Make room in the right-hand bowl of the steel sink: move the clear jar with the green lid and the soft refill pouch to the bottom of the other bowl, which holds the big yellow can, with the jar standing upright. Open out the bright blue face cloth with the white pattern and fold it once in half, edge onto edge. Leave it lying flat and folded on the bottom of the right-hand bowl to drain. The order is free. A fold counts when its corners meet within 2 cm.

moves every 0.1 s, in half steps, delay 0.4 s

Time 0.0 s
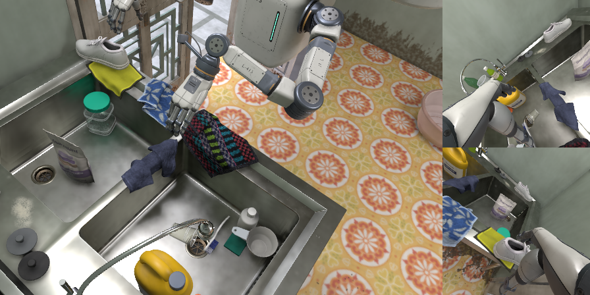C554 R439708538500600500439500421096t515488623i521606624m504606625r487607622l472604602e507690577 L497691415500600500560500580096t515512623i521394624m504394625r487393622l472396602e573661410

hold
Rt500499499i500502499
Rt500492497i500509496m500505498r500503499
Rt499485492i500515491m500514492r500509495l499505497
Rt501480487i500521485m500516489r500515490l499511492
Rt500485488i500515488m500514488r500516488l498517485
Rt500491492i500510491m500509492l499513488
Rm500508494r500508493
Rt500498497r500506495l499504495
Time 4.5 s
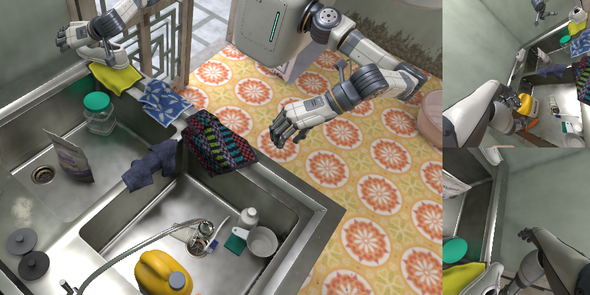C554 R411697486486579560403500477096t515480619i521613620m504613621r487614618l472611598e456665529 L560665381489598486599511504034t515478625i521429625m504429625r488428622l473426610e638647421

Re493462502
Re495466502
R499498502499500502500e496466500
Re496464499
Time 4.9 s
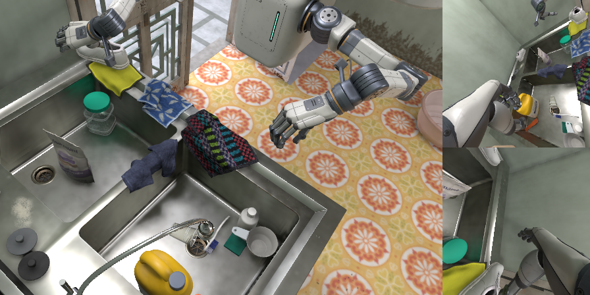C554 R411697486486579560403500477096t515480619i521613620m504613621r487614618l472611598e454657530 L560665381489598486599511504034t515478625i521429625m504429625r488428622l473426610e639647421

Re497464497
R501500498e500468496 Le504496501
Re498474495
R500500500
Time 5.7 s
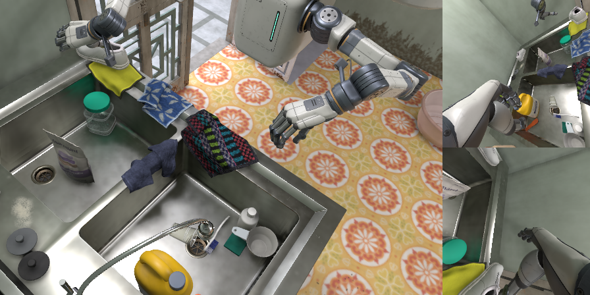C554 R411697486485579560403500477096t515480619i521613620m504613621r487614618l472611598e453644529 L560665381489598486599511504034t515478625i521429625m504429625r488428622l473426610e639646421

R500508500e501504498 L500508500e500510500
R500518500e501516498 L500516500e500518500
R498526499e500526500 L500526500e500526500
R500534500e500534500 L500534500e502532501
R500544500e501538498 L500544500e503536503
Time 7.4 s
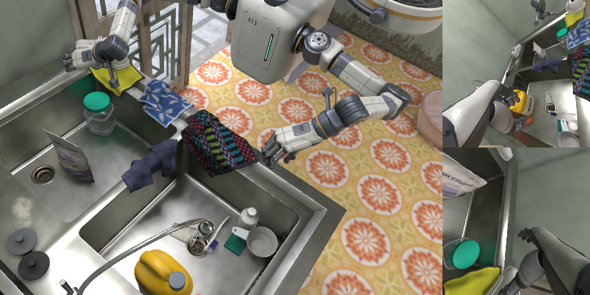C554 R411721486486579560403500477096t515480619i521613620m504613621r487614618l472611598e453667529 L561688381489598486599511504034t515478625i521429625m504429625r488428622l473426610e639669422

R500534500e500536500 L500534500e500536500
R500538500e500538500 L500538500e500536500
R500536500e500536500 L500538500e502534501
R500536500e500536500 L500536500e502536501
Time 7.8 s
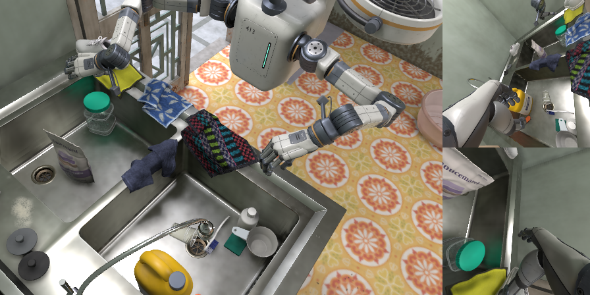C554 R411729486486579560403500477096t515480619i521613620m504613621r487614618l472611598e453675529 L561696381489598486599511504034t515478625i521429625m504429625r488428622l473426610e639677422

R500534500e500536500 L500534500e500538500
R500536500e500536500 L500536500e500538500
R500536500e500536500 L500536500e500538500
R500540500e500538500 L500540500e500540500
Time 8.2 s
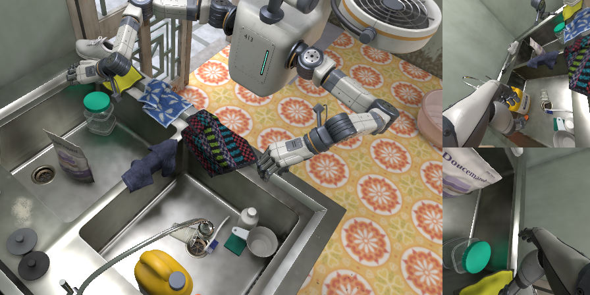C554 R411737486486579560403500477096t515480619i521613620m504613621r487614618l472611598e453683529 L561705381489598486599511504034t515478625i521429625m504429625r488428622l473426610e639685422

R500540500e500540500 L500540500e500540500
R500538500e500538500 L500538500e500538500
R500538500e500538500 L500538500e500538500
R500538500e500538500 L500538500e500538500
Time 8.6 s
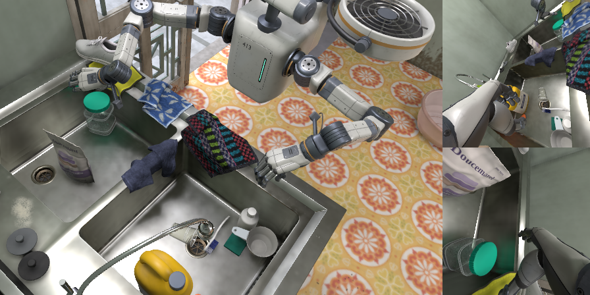C554 R411745486486579560403500477096t515480619i521613620m504613621r487614618l472611598e453691529 L561712381489598486599511504034t515478625i521429625m504429625r488428622l473426610e639693422

R500534500e500538500 L500534500e498538499
R500526500e499534502 L500526500e497536497
R500516500e499524502 L500518500e497528497
R500508500 Le499516497
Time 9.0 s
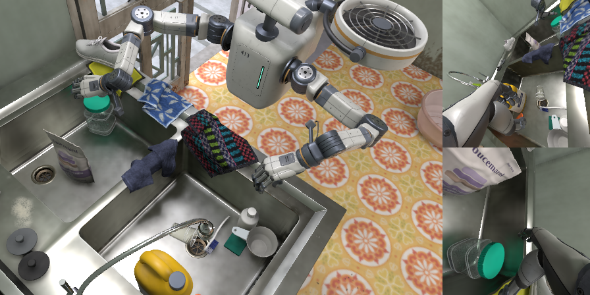C554 R411754486486579560403500477096t515480619i521613620m504613621r487614618l472611598e453700529 L561721381489598486599511504034t515478625i521429625m504429625r488428622l473426610e639702422

hold
hold
hold
hold
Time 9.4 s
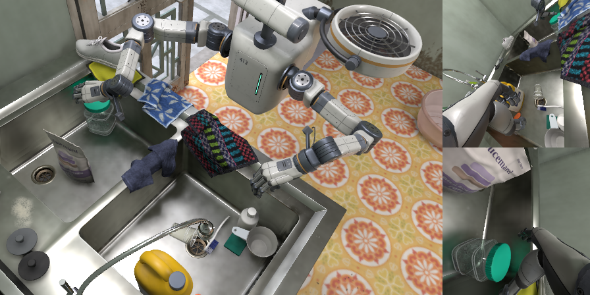C554 R411758486486579560403500477096t515480619i521613620m504613621r487614618l472611598e453705529 L561726381489598486599511504034t515478625i521429625m504429625r488428622l473426610e639708421

R499508504
R497516507
R494530515
R494540521
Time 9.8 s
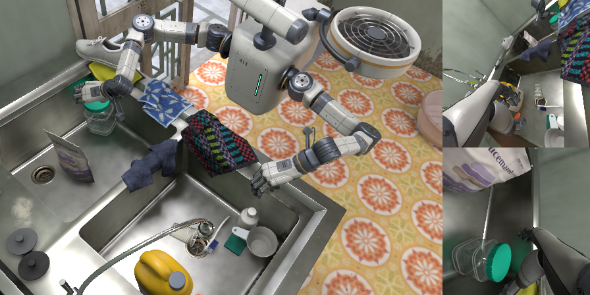C554 R411759486486579560403500477096t515480619i521613620m504613621r487614618l472611598e453705529 L561726381489598486599511504034t515478625i521429625m504429625r488428622l473426610e639708421

R493544525
R492542522
R492536521
R495530519
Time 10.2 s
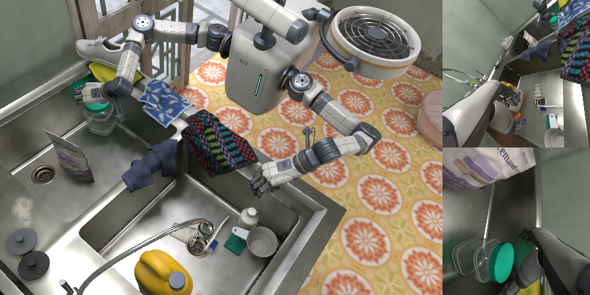C554 R410764489486579560403500477096t515480619i521613620m504613621r487614618l472611598e453707531 L561726381489598486599511504034t515478625i521429625m504429625r488428622l473426610e639708421

R496520516
R499512508
R499504502
hold
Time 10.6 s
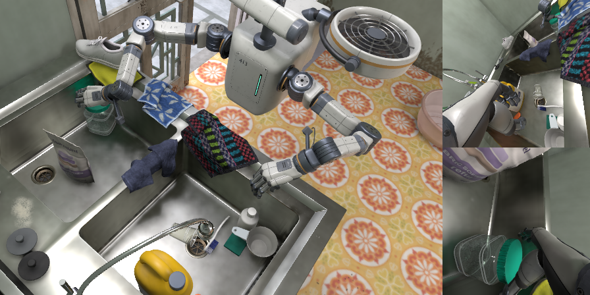C554 R408772494486579560403500477096t515480619i521613620m504613621r487614618l472611598e453710534 L561726381489598486599511504034t515478625i521429625m504429625r488428622l473426610e639708421

hold
hold
Rt500513505i500489505m500488504r500488504l500491506
hold
Rt500511504i500489504m500489503r500490502l501488507
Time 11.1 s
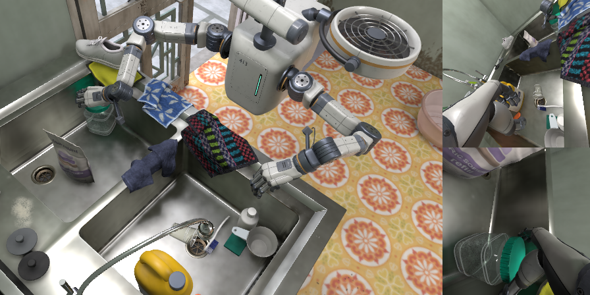C554 R408774495486579560403500477096t515480619i521613620m504613621r487614618l472611598e453711534 L561726381489598486599511504034t515478625i521429625m504429625r488428622l473426610e639708421

Rt500507501i500499500m500494500r500494500l501492504
Rt500501500i500494501m500498500r500494500
Rt500514503i500488503m500495501
Rt501528503i499482503m500491501
Rt501533503i499482503m500490501
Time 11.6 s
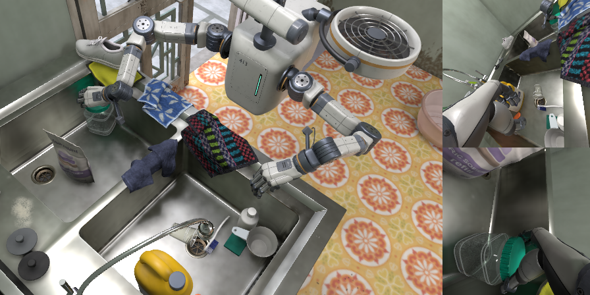C554 R408774495486579560403500477096t515491624i521603625m504602625r487601621l472599605e453711534 L561726381489598486599511504034t515478625i521429625m504429625r488428622l473426610e639708421

R499502502t501534503i499479502m500486500r500497500l500499501
Rt501535503i499477501r500495500l500497502
hold
hold
R499500497
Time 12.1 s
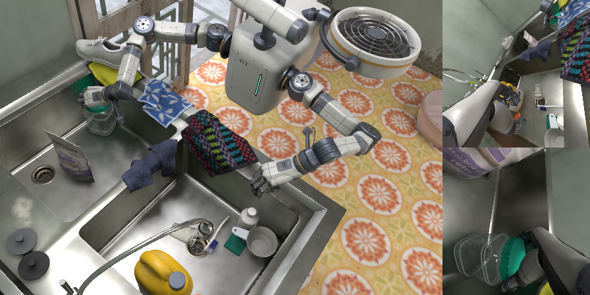C554 R408773495486579560403500477093t515493624i521600625m504601625r487596621l473596606e453711534 L561726381489598486599511504034t515478625i521429625m504429625r488428622l473426610e639708421

R501496492
R500490483500498500500r500495500
R500482477
R499468474e498484478
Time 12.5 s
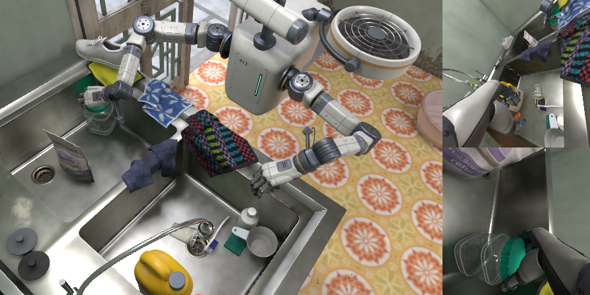C554 R408773495486579560403500477093t515493624i521600625m504601625r487593621l473593608e453711534 L561726381489598486599511504034t515478625i521429625m504429625r488428622l473426610e639708421

R500456470
R502444465t498534503m501485500
R504436465
R507424464502496501500t497534502
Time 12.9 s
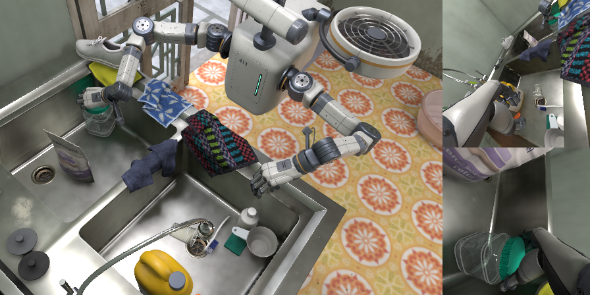C554 R408771491486579560403501476092t517493625i521599625m503601625r487592621l473593608e453709531 L561726381489598486599511504034t515478625i521429625m504429625r488428622l473426610e639707421

R511418466502492501500
R517410466500488500500
R519406466500486500500e504458489
R520408469500484500500
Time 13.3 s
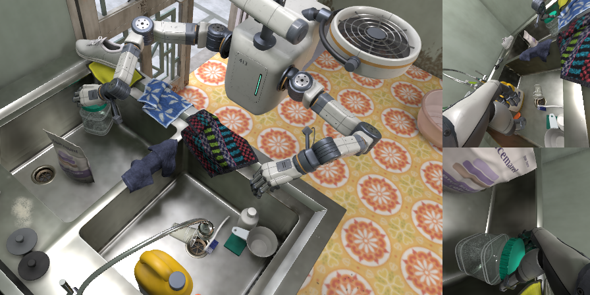C554 R409759484485579560403500476093t517493625i521599625m503601625r487593621l473593608e453705526 L560726381489598486599511504034t515478625i521429625m504429625r488428622l473426610e639707421

R519416473500486500500t496534502m502485500r501495500
R514436480500490500500
R509458486500494500500
R503478493
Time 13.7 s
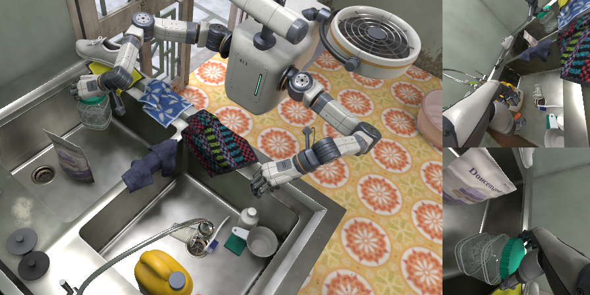C554 R412739477479579558406500467092t516494625i521599625m503601625r487593621l473593608e454697524 L561726381489598486599511504034t515478625i521429625m504429625r488428622l473426610e639708421

hold
hold
hold
Rt499533503
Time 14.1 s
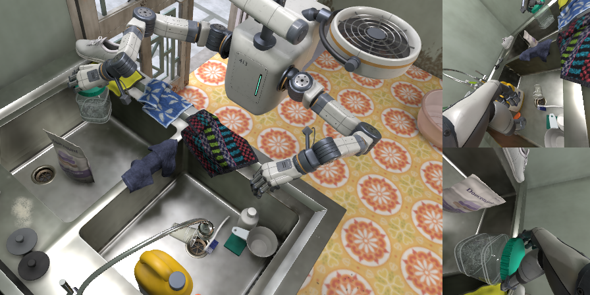C554 R415727473475579557408500460092t514494625i522599625m504601625r487593621l473593608e454693523 L560726381489598486599511504034t515478625i521429625m504429625r488428622l473426610e639708421

R504494495500496500500
R512486485500492500500
R522472470500484500500
R532456454500474500500
R540444444500468500500
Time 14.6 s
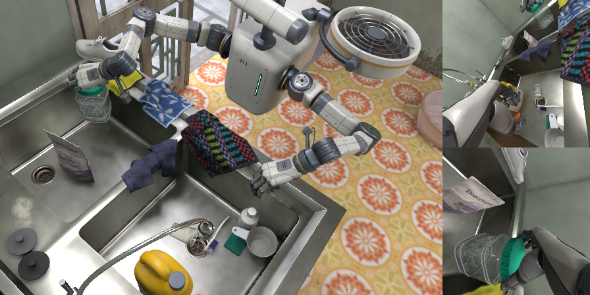C554 R414727472475579557408500460092t514493624i522599625m504601625r488593621l473593608e454693522 L560726381489598486599511504034t515478625i521429625m504429625r488428622l473426610e639708421

R545440438500466500500e512468473
R545442436500464500500t500534503i498479502e515466471
R546446434500464500500
R546458434500464500500
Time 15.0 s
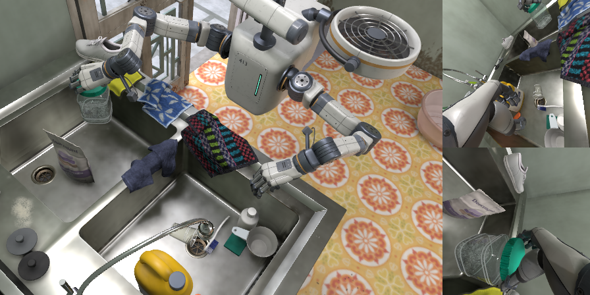C554 R419720465467579552415500447093t514492624i522599625m504601625r488593621l473593608e456689519 L560726381489598486599511504034t515478625i521429625m504429625r488428622l473426610e639708421

R545474431500464500500
R544486427500464500500
R544496427500466500500
R546500423498464499500
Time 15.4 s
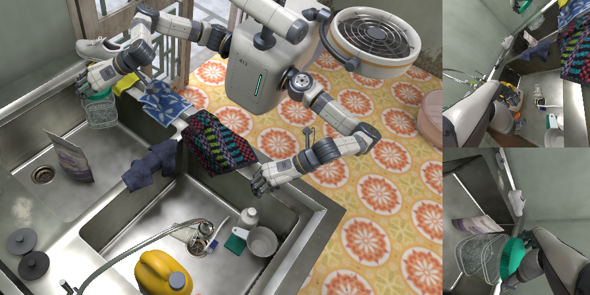C554 R429708450454579542433500426092t515493624i522599625m504601625r487593621l473593608e459684513 L561726381489598486599511504034t515478625i521429625m504429625r488428622l473426610e639708421

R544500427498464499500e514496469
R544498427500464500500e516494468
R544498427500464500500e517500466
R544500427500464500500e518504464
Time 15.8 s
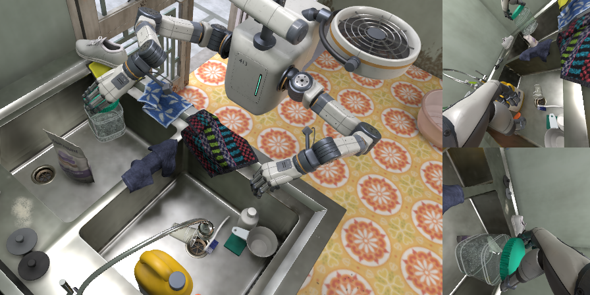C554 R438705434445579528455501411092t515493625i522599625m504601625r487593621l473593608e462683505 L560726381489598486599511504034t515478625i521429625m504429625r488428622l473426610e639708421

R544498427498464499500e520506463
R545498425498464499500e523506462
R544498427499464502500
R542500428499464502500
